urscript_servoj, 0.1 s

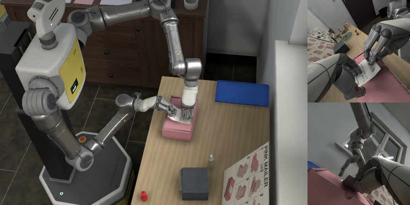R joints 11 5 -58 97 -80 -66 83, 547 42 846, 85 -5 -53, 53 -4 85, 0, tips 17 43 134, 23 54 135, 6 55 135, -12 52 132. L joints 84 47 -93 101 103 -42 -27, 617 64 833, 0 13 -99, 0 99 13, 40, tips 14 -22 134, 25 -77 135, 7 -79 135, -11 -79 131. Torso joints 666. Base. Camera 777 -1094 2259, -17 63 -76, 98 19 -6
servoj([0.1912, 0.0852, -1.0111, 1.7017, -1.4016, -1.1456, 1.4526]) # right
rq_move(255) # right
set_thumb([0.017, 0.043, 0.134]) # right
set_index([0.023, 0.054, 0.135]) # right
set_middle([0.006, 0.055, 0.135]) # right
set_ring([-0.012, 0.052, 0.132]) # right
servoj([1.4730, 0.8126, -1.6269, 1.7614, 1.8008, -0.7257, -0.4748]) # left
rq_move(157) # left
set_thumb([0.014, -0.022, 0.134]) # left
set_index([0.025, -0.077, 0.135]) # left
set_middle([0.007, -0.079, 0.135]) # left
set_ring([-0.011, -0.079, 0.131]) # left
set_torso([0.666])
set_base([0.000, 0.000, 0.0000])

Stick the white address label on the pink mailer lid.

servoj([0.1997, 0.0894, -1.0175, 1.7007, -1.3935, -1.1548, 1.4543]) # right
set_thumb([0.017, 0.063, 0.126]) # right
set_index([0.022, 0.042, 0.130]) # right
set_middle([0.006, 0.048, 0.131]) # right
servoj([1.4589, 0.8024, -1.6393, 1.7478, 1.7928, -0.7158, -0.4837]) # left
rq_move(153) # left
set_index([0.025, -0.078, 0.135]) # left
set_middle([0.007, -0.080, 0.135]) # left
set_base([0.000, 0.000, 0.0001])
